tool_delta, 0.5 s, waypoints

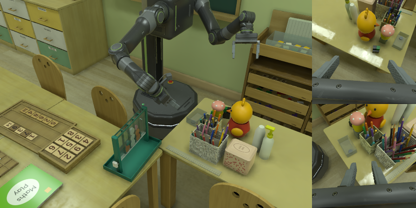R 71 833 1095, 63 75 21, 35 -3 -94, 33. L 463 738 1380, -7 81 -59, -96 10 25, 110. Camera 1580, -1 60 80, 100 2 0

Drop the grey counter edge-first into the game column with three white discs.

R526443647520457454492 L500500500500500500500
